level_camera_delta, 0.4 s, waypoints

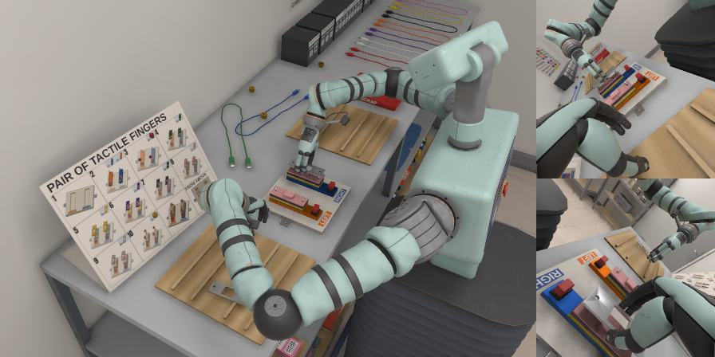R 121 920 1053, 0 100 -1, -50 -1 -87, 29, tips 13 19 104, 18 60 105, 4 61 105. L -15 917 820, 10 99 -4, -48 2 -88, 43, tips 12 -11 105, 17 -67 105, 3 -67 105. Base. Camera 1847, 1 68 74, 100 -1 0

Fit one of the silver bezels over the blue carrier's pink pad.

R500500500500500500486t502514497i500491498m500496499 L438515353501499498501t500501500m500500500 B500500500
